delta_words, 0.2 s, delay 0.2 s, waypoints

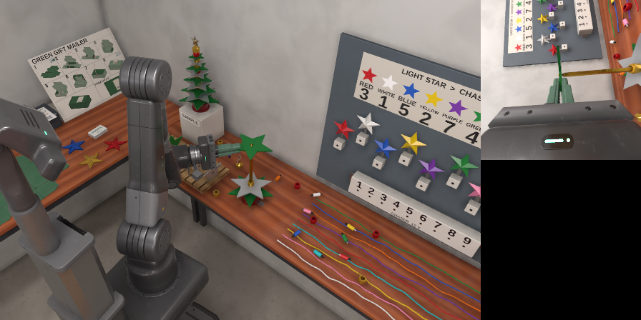R -16 855 982, 97 0 23, 0 100 0, 4. Base. Camera 1112, 0 68 73, 100 0 0

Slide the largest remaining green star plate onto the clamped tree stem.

R down 47 tipleft 1 close 4 B500500500
